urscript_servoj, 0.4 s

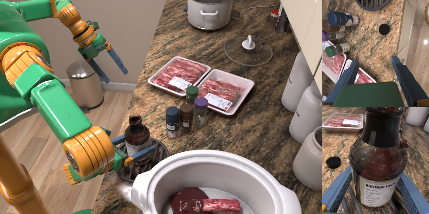R joints 29 78 -123 120 -82 -72 -42, 280 -241 78, 91 19 -37, 21 -98 0, 73. L joints 77 23 -79 129 -119 87 155, 327 -27 189, 33 -33 -88, -72 52 -47, 62. Torso joints 945. Camera 22 -729 716, 42 61 -67, 80 -59 -3
servoj([0.5120, 1.3700, -2.1398, 2.0858, -1.4297, -1.2595, -0.7364]) # right
rq_move(23) # right
servoj([1.3468, 0.4040, -1.3731, 2.2528, -2.0845, 1.5196, 2.7113]) # left
rq_move(57) # left
set_torso([0.945])

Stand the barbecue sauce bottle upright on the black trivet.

servoj([0.5147, 1.3702, -2.1377, 2.0828, -1.4275, -1.2536, -0.7322]) # right
rq_move(0) # right
servoj([1.3467, 0.4030, -1.3735, 2.2504, -2.0847, 1.5188, 2.7100]) # left
